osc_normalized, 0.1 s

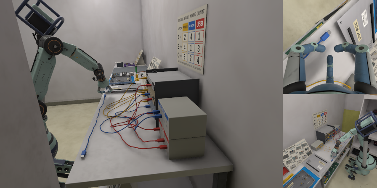R 360 407 53, 9 56 -82, 89 32 32, 27, tips 0 -21 132, 18 11 132, -19 11 132. Base. Camera 536 -974 448, 8 95 -31, 99 -10 -6

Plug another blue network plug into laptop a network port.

[-0.027, 0.006, -0.041, -0.030, 0.011, 0.030, 0.61, 0.000, 0.000, 0.000, 0.000, 0.000, 0.000, 0.000, 0.000, 0.000, 0.000, 0.000, 0.000]
